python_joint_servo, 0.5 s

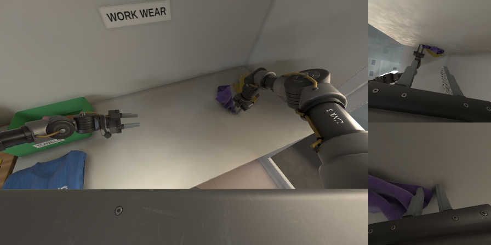R joints 82 23 -124 45 -52 19 1, 660 -358 14, 7 4 -100, -85 -52 -8, 26. L joints 60 69 -95 109 -5 20 57, 485 246 150, 34 -86 -37, 93 37 0, 50. Torso joints 763. Base. Head 0 56. Camera 120 1 667, 56 0 -83, 0 -100 0
right.servo_j([1.436, 0.402, -2.168, 0.789, -0.907, 0.340, 0.013])
right.gripper.move(0.026)
left.servo_j([1.048, 1.202, -1.662, 1.910, -0.086, 0.344, 0.995])
left.gripper.move(0.050)
torso.move(0.763)
base.move(0.000, 0.000, 0.000)
head.move(-0.001, 0.977)

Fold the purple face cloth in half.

right.servo_j([1.429, 0.399, -2.160, 0.778, -0.887, 0.339, 0.011])
right.gripper.move(0.009)
left.servo_j([1.049, 1.201, -1.661, 1.908, -0.087, 0.344, 0.996])
